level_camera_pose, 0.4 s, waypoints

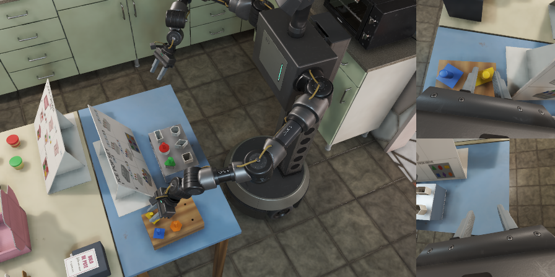R -227 1316 1308, -47 81 -35, -59 0 80, 52. L -199 1410 617, -59 79 -17, -28 0 96, 33. Camera 1501, 2 82 58, 100 -2 0
R443829577453581465441500580052 L450852404441579483472500596033

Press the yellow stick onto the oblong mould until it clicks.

L450852404441579483472500596006
